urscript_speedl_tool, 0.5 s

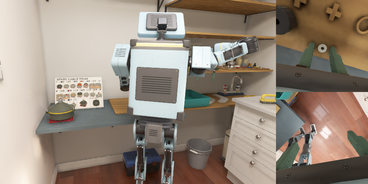R 553 242 1386, 0 100 0, 98 0 -20, 110. L 202 534 1509, 0 100 0, 91 0 41, 34. Base. Camera 1359, 1 25 97, 100 -3 0

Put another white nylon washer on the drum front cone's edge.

speedl(in_tool([0.000, 0.000, 0.000, 0.00, 0.00, 0.00]), a=5) # right
rq_move(0) # right
speedl(in_tool([0.000, 0.000, 0.001, 0.00, 0.00, 0.00]), a=5) # left
rq_move(222) # left
set_base([0.000, 0.000, 0.000])
